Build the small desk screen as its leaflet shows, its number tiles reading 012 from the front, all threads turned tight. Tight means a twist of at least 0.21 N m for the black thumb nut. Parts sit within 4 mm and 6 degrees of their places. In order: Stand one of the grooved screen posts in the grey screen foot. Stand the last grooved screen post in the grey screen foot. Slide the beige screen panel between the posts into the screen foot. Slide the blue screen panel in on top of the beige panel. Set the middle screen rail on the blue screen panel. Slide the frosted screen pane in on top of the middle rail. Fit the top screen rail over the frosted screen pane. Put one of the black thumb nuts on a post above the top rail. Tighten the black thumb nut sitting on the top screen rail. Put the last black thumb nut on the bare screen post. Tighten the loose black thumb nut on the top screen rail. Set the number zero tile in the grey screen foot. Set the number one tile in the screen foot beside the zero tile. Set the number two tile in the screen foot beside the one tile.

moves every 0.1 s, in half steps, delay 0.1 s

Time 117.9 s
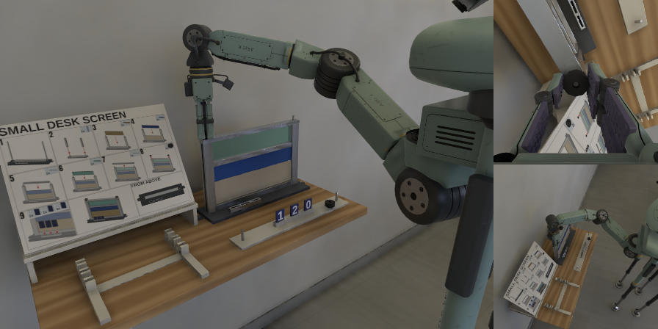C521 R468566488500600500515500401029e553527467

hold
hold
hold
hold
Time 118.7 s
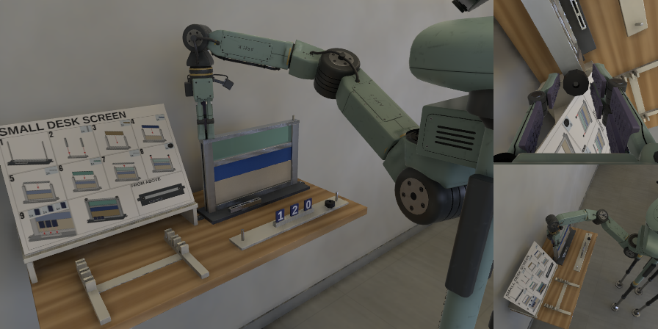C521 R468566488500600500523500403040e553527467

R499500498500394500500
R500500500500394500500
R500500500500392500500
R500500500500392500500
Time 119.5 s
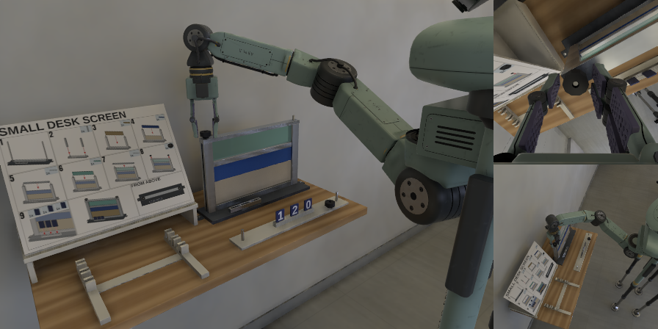C521 R468565488500600500598500519040e552533470

R500500500500390500500
R500502500500392500500
R500500500500392500500
R500500500500392500500
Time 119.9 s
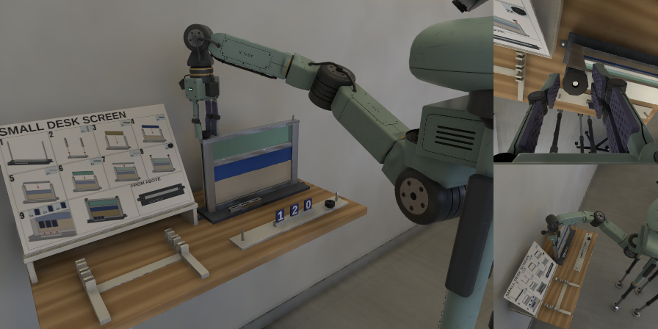C521 R468566488500600500556500583040e552535471

R500500500500392500500
R499500498500394500500
R500500500500392500500
R500500500500390500500
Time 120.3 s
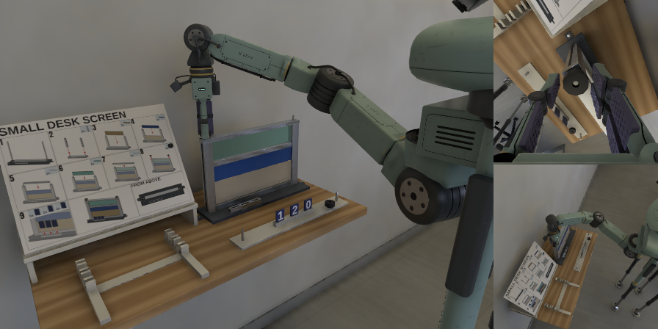C521 R468565488500600500482500598040e551537472

R500500500500392500500
R500500500500392500500
R500500500500392500500
R500500500500394500500
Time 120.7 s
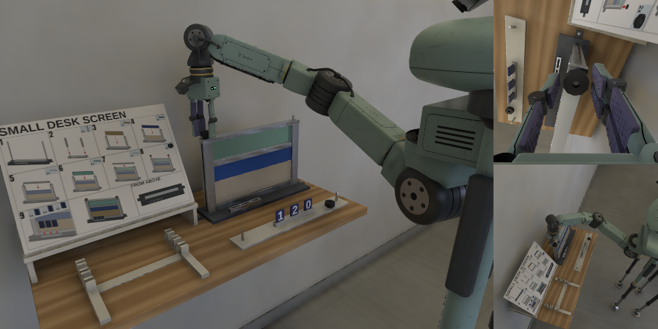C521 R468565488500600500413500549040e550540473

R500500500500392500500
R500500500500392500500
R500500500500390500500
R500500500500392500500
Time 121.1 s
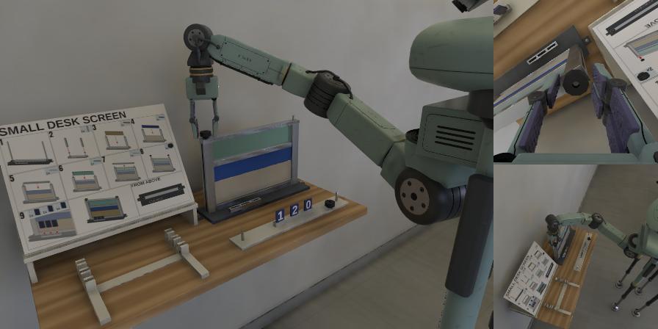C521 R468565488500600499401500483040e549541473

R500500500500394500500e506496498
R500500500501400502500
R500498500500418500500
R500500500500442500500
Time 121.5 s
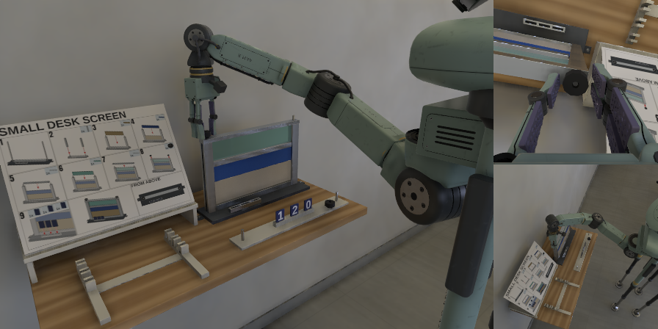C521 R468565488500600500438499421040e549541473

R500500500502470499500
hold
R500500500500500500500
R500500500500502500483
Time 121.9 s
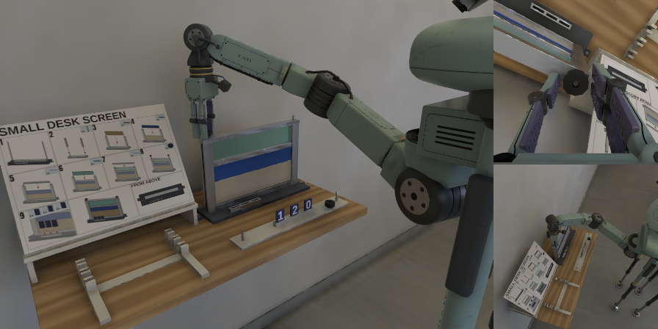C521 R468565488500600500455500411040e549541473

hold
R500500500500500500500
hold
hold
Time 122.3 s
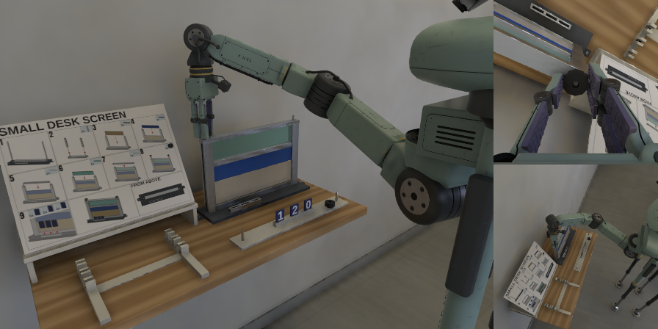C521 R468565488500600500454500411030e549541473

hold
R500500500500516500500
R500500500500558500490
R500500500500594500500
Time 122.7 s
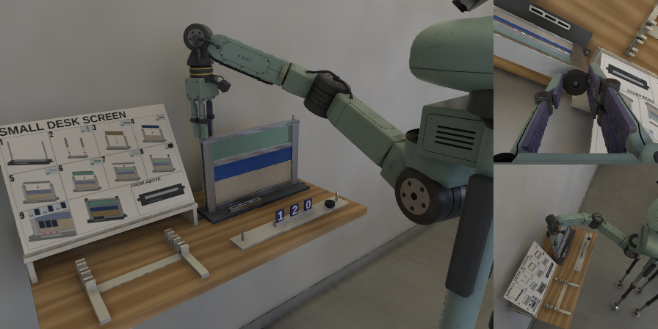C521 R468565488500600500447500415030e549541473

R500500500500612500500
R500500500500614500500
R500500500500612500500
R500500500500612500500
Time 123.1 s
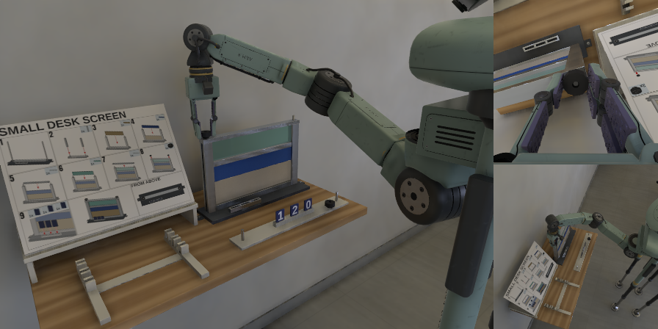C521 R468565488500600500403500477030e550539473

R500500500500614500500
R500500500500614500500
R500500500500612500500
R500500500500610500500
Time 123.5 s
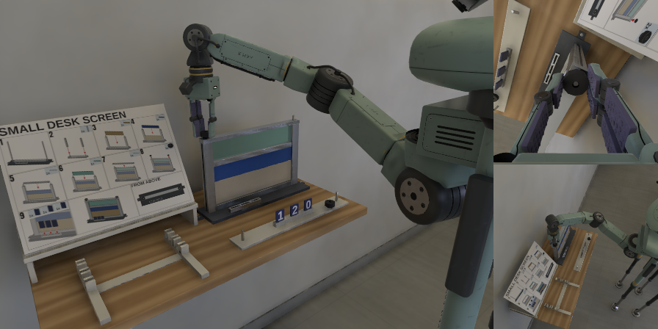C521 R468565488500600500416500555030e550537472

R502500499501614502500
R502500499500612500500
R502500499500612500500
R502500499500612500500
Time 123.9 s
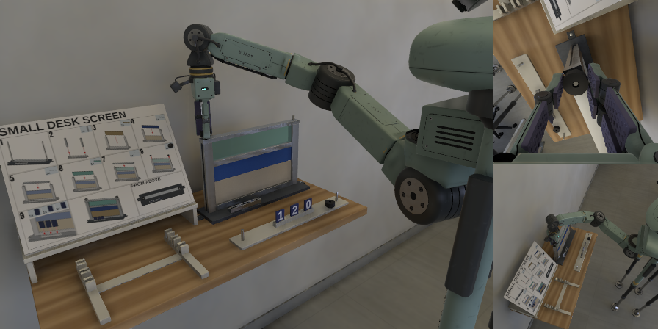C521 R468565488500600500483500599030e551535471

R502502499500612500500
R502502499500614500500
R502502499500612500500
R502502499498612501500
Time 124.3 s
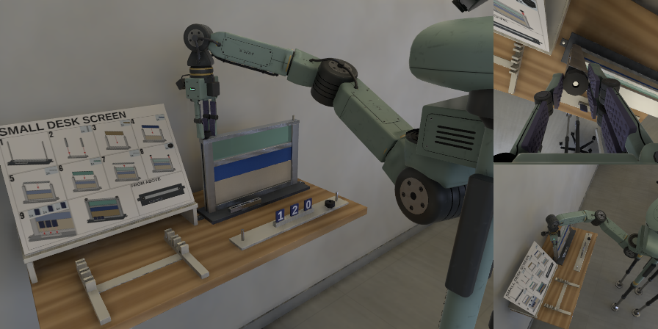C521 R468565488499600500559500581030e552533470

R502502499498614501500
R502502499498612501500e499494498
R502502499498612501500
R502502499498612501500
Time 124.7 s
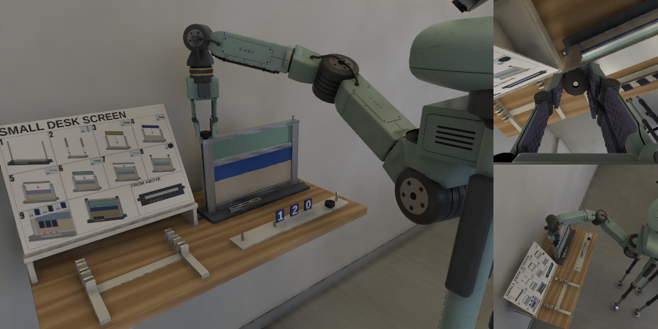C521 R468565488500600501599500513030e553530469

R500502500498614501500e499504503
R500502500498614501500
R500502500500612500500
R500502500500612500500
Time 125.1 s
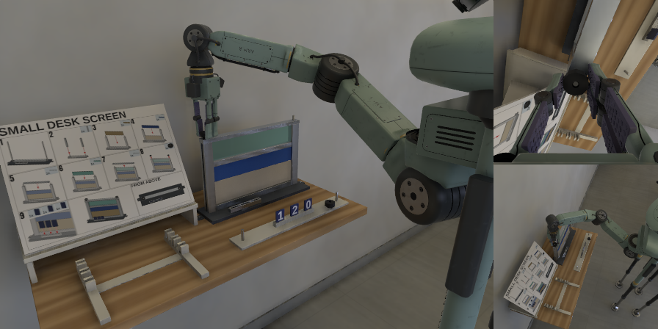C521 R468566488500600500577500437030e553530468

R500502500500612500500e503492495
R500502500500598500500
R500502500500556500500
hold
